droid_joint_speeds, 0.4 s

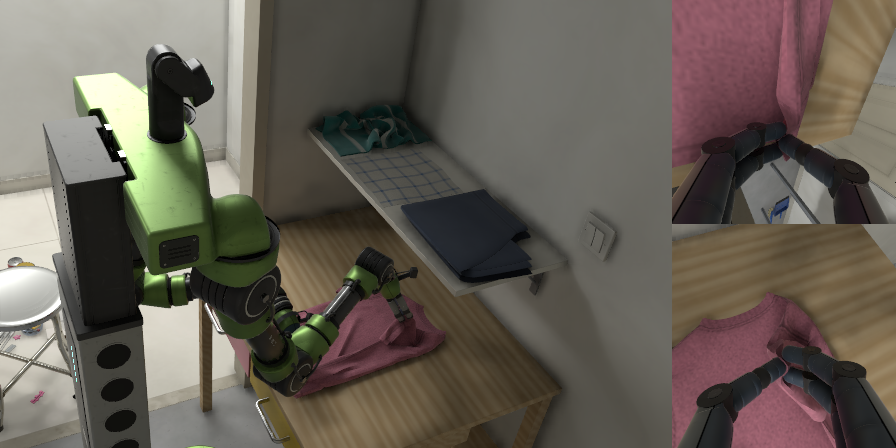R joints -26 19 91 4 -68 125, 649 -2 834, 44 -30 -85, -37 -92 13, 0, tips 0 -6 142, 12 7 145, -12 6 144. L joints -18 -22 119 73 -70 106, 314 -42 791, 0 -59 -81, 11 -80 59, 0, tips 0 4 141, 12 -6 144, -12 -7 144. Torso joints 548. Base. Camera -272 -1109 2104, 42 70 -58, 89 -45 10

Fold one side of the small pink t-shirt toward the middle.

[-0.13, 0.14, -0.34, -0.22, 0.05, 0.18, 1.00, 0.000, 0.000, 0.000, 0.000, 0.000, 0.000, 0.000, 0.000, 0.000, 0.06, -0.01, -0.07, 0.11, -0.02, -0.13, 1.00, 0.000, 0.000, 0.000, 0.000, 0.000, 0.000, 0.000, 0.000, 0.000, 0.000, 0.000, 0.000, 0.000]
